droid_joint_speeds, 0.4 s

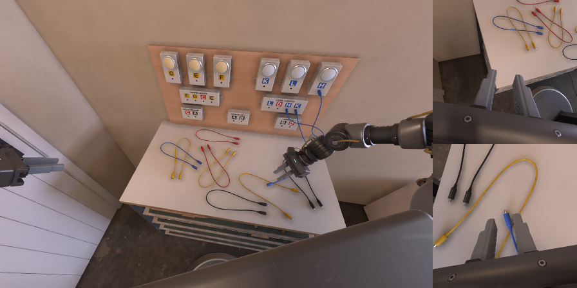R joints 80 65 -124 97 -29 21 31, 420 -371 92, 1 58 -82, 100 1 2, 25. L joints 40 77 -25 118 -67 7 79, 489 390 337, 44 -50 -74, -75 -67 0, 25. Torso joints 875. Base. Head -13 50. Camera 127 -17 746, 63 -14 -77, -22 -98 0

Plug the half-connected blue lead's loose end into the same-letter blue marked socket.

[-0.07, -0.16, -0.03, -0.19, -0.04, 0.11, -0.16, 0.77, 0.01, -0.01, 0.00, -0.01, -0.01, 0.00, 0.00, 0.77, 0.000, 0.000, 0.000, 0.000, 0.00, 0.00]
